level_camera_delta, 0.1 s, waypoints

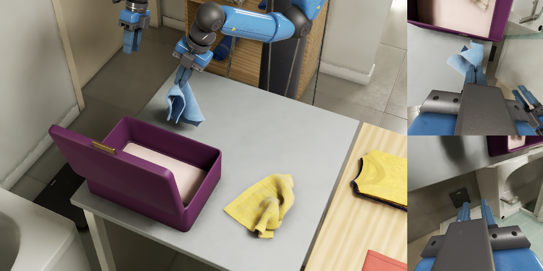R -231 1013 1298, -19 93 -33, -46 -38 -80, 28. L -67 982 1109, -36 93 -5, -84 -31 44, 6. Base. Camera 1225, 0 74 67, 100 0 0

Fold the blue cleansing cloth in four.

R501500500501500500500 L500500500500500500499 B500500500
